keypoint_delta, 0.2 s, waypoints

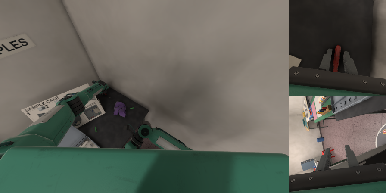R -123 606 39, -60 50 -63, 24 86 46, 36. L -437 802 660, -32 88 35, 63 -8 77, 29. Base. Camera 820, 0 80 60, 100 0 0

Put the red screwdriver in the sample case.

R500500500 L500500500499500499499500499 B500500500
